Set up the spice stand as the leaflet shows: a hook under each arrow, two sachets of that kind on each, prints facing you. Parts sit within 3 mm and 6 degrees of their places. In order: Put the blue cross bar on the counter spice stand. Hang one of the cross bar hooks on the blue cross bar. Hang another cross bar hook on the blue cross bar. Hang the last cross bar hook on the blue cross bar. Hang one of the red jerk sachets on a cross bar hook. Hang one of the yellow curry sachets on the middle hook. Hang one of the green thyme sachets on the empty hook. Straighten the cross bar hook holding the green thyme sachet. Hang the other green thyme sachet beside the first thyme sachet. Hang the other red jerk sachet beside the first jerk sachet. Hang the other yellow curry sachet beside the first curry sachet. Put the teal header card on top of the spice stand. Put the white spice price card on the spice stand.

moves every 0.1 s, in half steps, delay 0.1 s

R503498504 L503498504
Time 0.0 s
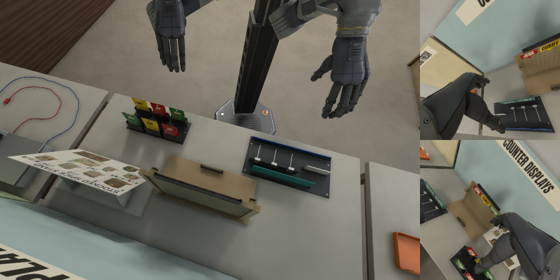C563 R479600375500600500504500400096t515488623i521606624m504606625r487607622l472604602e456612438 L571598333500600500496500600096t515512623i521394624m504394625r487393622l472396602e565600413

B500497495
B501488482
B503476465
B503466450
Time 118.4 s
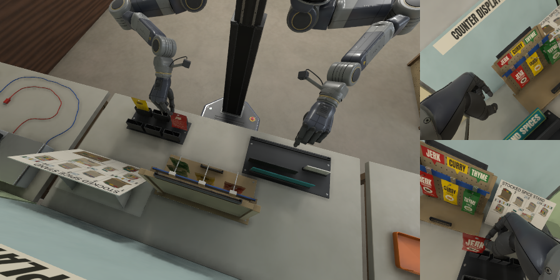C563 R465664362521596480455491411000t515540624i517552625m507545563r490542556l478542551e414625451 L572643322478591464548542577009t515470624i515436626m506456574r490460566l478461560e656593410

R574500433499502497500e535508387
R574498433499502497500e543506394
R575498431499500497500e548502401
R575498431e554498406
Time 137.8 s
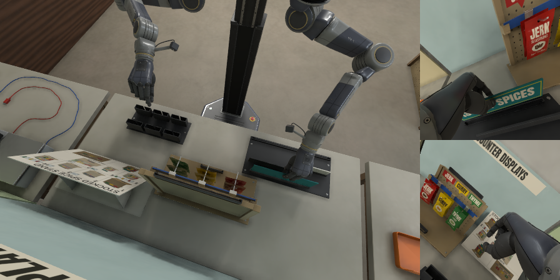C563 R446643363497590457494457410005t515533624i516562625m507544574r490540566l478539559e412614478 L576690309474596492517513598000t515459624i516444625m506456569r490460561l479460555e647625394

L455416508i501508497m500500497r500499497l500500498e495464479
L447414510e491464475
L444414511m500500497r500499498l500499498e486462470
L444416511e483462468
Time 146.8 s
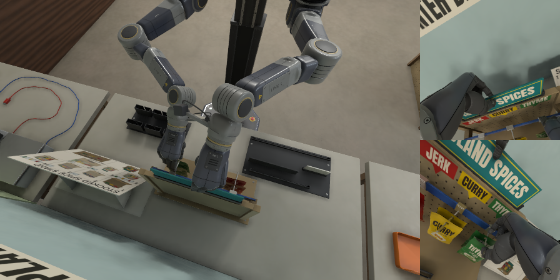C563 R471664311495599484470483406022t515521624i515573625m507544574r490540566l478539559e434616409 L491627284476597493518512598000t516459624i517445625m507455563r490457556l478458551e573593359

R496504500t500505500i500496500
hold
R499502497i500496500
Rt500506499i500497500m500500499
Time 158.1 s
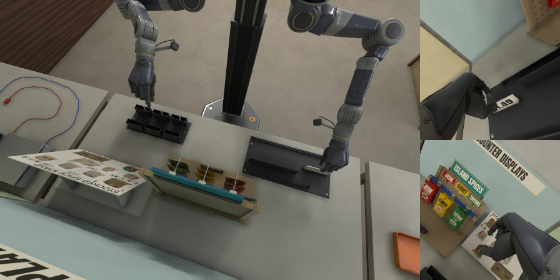C563 R446643363497590457494457410015t515526625i515567625m506544574r490540566l478539560e413623477 L620698318499599484521516596005t515468624i515439625m507456574r490460566l478461559e657617414

L499534502t500496500i501504500
L501528503t500495500
L501516503t500495500i501504500
Lt499495500i500504500
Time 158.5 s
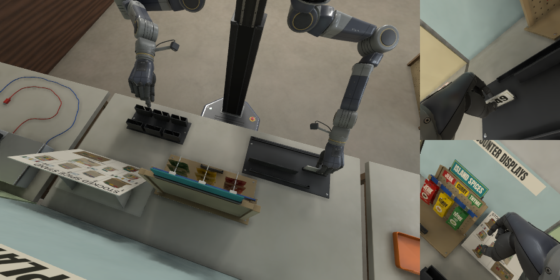C563 R446643363497590457494457410015t515526625i515567625m506544574r490540566l478539560e413623477 L620705318498599484521516597001t515465624i516442625m507456574r490460566l478461559e656621413

Lt500496500i500504500
L502498501t500495500i500505500
Lt500498499i500502499
Lt500494497i501506497m500500499r500500499l501500499
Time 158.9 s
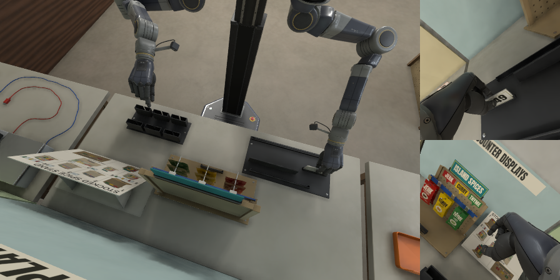C563 R446643363497590457494457410015t515526625i515567625m506544574r490540566l478539560e413623477 L620706318498599484521516597000t515461625i516445626m507456574r490460566l478461559e656622413

Lt501490496i502510496m500500497r500500497l501500497
L499496502
L499480502m500500497r500500497l501500497
L499460502m500500497r500500497
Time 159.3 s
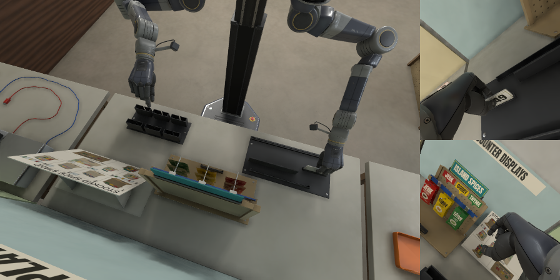C563 R446643363497590457494457410015t515526625i515567625m506544574r490540566l478539560e413623477 L620705318498599484521516597000t515460624i517446625m507456571r490460563l479461557e656621413

L499442502m500500497l500500498e508452497
L494432503m500500497r500500497l500500498e508442497
L471434503
L448446504501500498500m500500497r500499497l500499498
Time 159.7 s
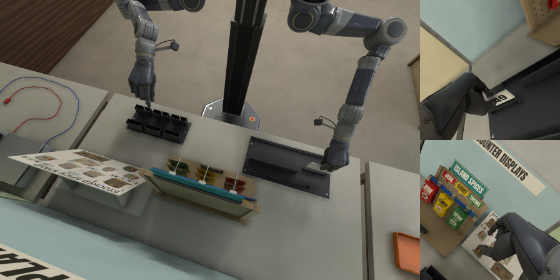C563 R446643363497590457494457410015t515526625i515567625m506544574r490540566l478539560e413623477 L619694318498599484521516597000t515460624i517446625m507456568r490460560l479461554e658613414

L422468506500500496500
L404488506497500496500m500500497r500499498l500499498
L401496504497500496500e476562465
L400496506498500495500e470550450
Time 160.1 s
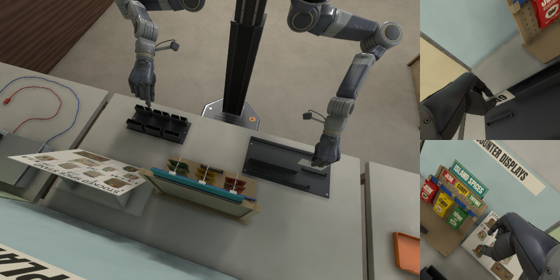C563 R446643363497590457494457410015t515526625i515567625m506544574r490540566l478539560e413623477 L603687319500599484521516597000t515460624i517446625m507456565r490459558l479460552e656620412

L397496507m500499499r499499499l500499499e465544443
L397496507499500497500e457542439
L399498508497500496500e450538435
L400498506497500496500r500498499e443532432
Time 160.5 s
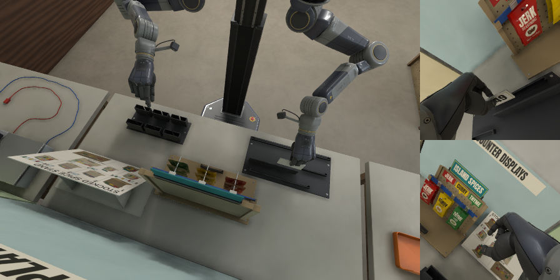C563 R446643363497590457494457410015t515526625i515567625m506544574r490540566l478539560e413623477 L578686319504598483521516596000t515460624i517446625m507455563r490458556l478459551e645632397

L400496506498500495500e435528430
L400496506e428522430
L400498506499500497500e423516432
L400500506497500496500e416514436
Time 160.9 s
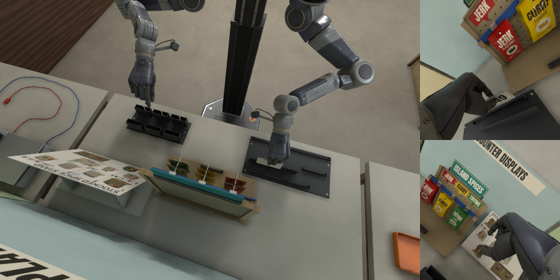C563 R446643363497590457494457410015t515526625i515567625m506544574r490540566l478539560e413623477 L558686320506598482522516596000t515460624i517446625m507455563r490457556l478459551e634636385

L401502507497502496500e412512444
L404508506499502497500e412510453
L410512507e413508463
L416516505498500499500e417508472
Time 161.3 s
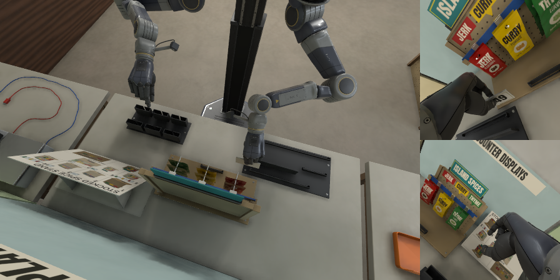C563 R446643363497590457494457410015t515526625i515567625m506544574r490540566l478539560e413623477 L536687321509598481523516596000t515460624i517446625m507455563r490457556l478459551e615639372

L421520504e419508478
L423524505e421508483
L423526505e421506490
L426526504e423504496
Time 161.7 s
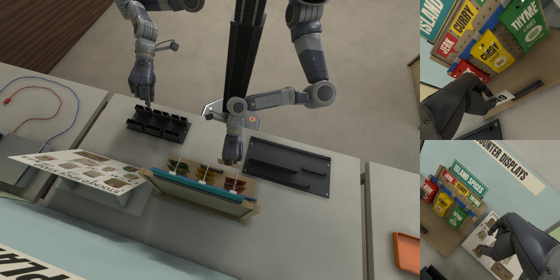C563 R446643363497590457494457410015t515526625i515567625m506544574r490540566l478539560e413623478 L518691322510598481523517596000t515460624i517446625m507455563r490457556l478459551e597641367

L441520505
L460512504
L481506501
hold
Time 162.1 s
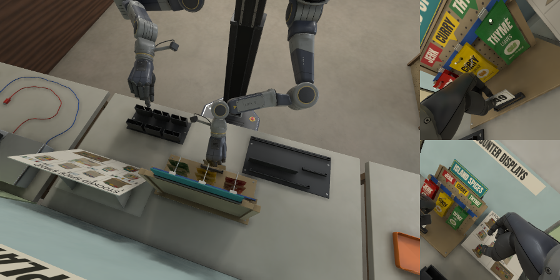C563 R446643363497590457494457410015t515526625i515567625m506544574r490540566l478539560e413623478 L503696322510598481523517596000t515460624i517446625m507455563r490457556l478459551e583642367

L502498501
hold
hold
hold
L504498502
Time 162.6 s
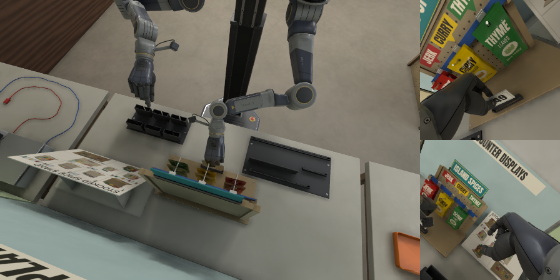C563 R446643363497590457494457410015t515526625i515567625m506544574r490540566l478539560e413623478 L503696322510598480523517596000t515460624i517446625m507455563r490457556l478459551e583642367

Lt502491497
L504498500
hold
hold
hold
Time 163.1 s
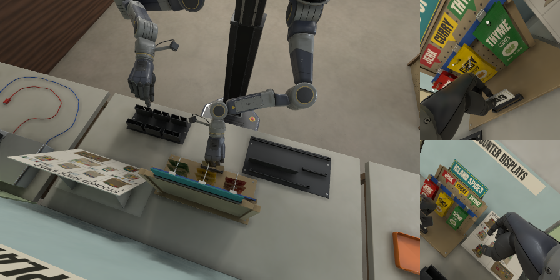C563 R446643363497590457494457410015t515526625i515567625m506544574r490540566l478539560e413623478 L503696322510598480523517596000t515460624i517446625m507455563r490457556l478459551e583642367

L502508501501498498500
L501516503502498496500
L501520503
L500518500
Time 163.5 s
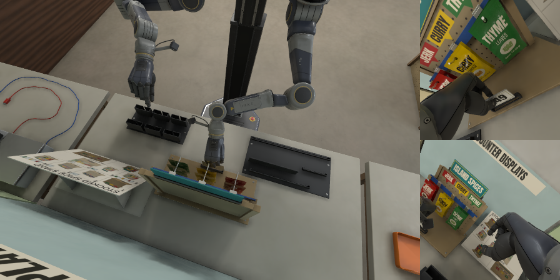C563 R446643363497590457494457410015t515526625i515567625m506544574r490540566l478539560e413623478 L503699322511598481522516596000t515460624i517446625m507455563r490457556l478459551e582642367

L499512497
L496504495
L491500500
L489498503
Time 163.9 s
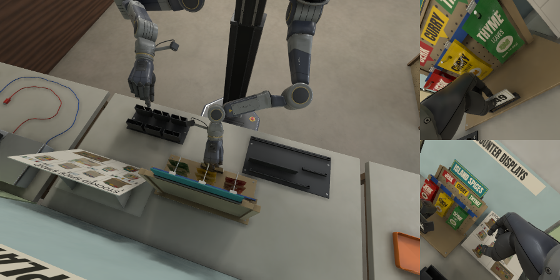C563 R446643363497590457494457410015t515526625i515567625m506544574r490540566l478539560e413623478 L502701321512598481522516596000t515460624i517446625m507455563r490457556l478459551e580643368

hold
L501500503500500504500
L504502502501500507500
L505502503503500506500
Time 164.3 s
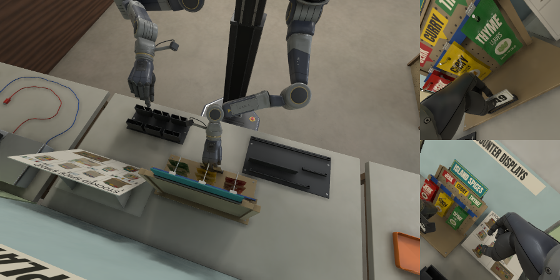C563 R446643363497590457494457410015t515526625i515567625m506544574r490540566l478539560e413623478 L501701322510598482522516596000t515460624i517446625m507455563r490457556l478459551e579643368

L506500501503500506500
L505502498503500508500e511498497
L504502500501500507500
L506500501502500505500
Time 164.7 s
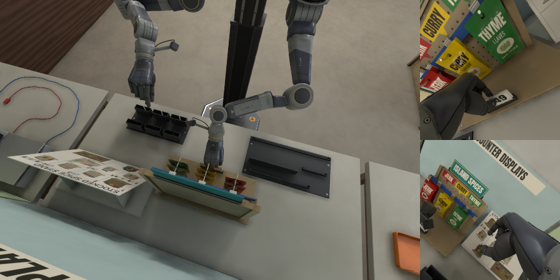C563 R446643363497590457494457410015t515526625i515567625m506544574r490540566l478539560e413623478 L501702322505599484521515597000t515460624i517446625m507455563r490457556l478459551e582644368

L506500501502500505500
L504502500502500505500
L504506500
L504508500
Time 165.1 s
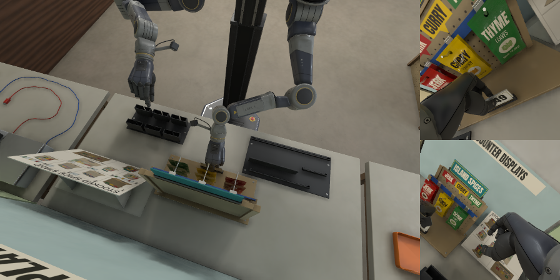C563 R446643363497590457494457410015t515526625i515567625m506544574r490540566l478539560e413623478 L502703322501599485520514597000t515460624i517446625m507455563r490457556l478459551e584644368

L504510502
L503510504
L503506504
hold
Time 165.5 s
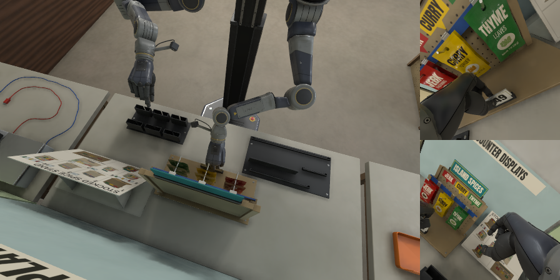C563 R446643363497590457494457410015t515526625i515567625m506544574r490540566l478539560e413623478 L502705322501599485520514597000t515460624i517446625m507455563r490457556l478459551e585646369

hold
Lt501496499i500504499
Lt500501500i500501500
Lt500502500i500499500
L502496501t500503500i500498500
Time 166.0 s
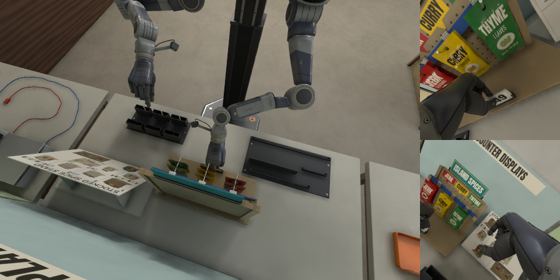C563 R446643363497590457494457410015t515526625i515567625m506544574r490540566l478539560e413623478 L502705322501599485520514597000t515461624i516445626m507455563r490457556l478459551e585646369

L502482501t500503500i500496500
L505466503t500505500i499495500m500500502r500501502l500501501
L519462515i499495500m500503504r500504503l501502505
L533464531m500501507r500501505l500501504
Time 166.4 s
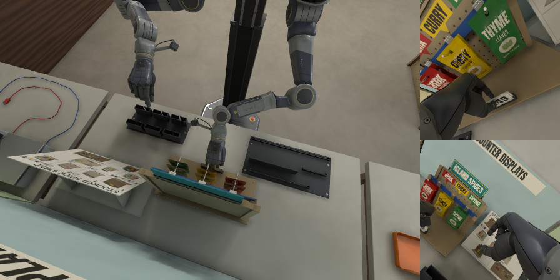C563 R446643363497590457494457410015t515526625i515567625m506544574r490540566l478539560e413623478 L503700322501599485520515597003t515466624i516441626m507455564r490458557l478459551e587645368

L555470545m500500504r500501503l500501503e560504507
L573474554499500502500t500501500m500500502r500499505l501501504e576506515
L580458545498500504500m499500502l501501504e581500518
L579440530498500504500r500499503e579490517
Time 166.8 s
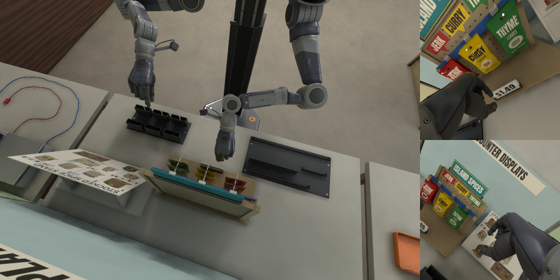C563 R446643363497590457494457410015t515526625i515567625m506544574r490540566l478539560e413623478 L513695331500599484520515597005t515468624i516438626m507457569r490459561l478461556e598646370

L576432522496500503500m500500502r500500502e577482516
L576428520496500503500m500500502l500500501e574476519
L574428519496500503500m500500502r500501501e572476522
L570432517496500503500m500500502r500501501e567474524
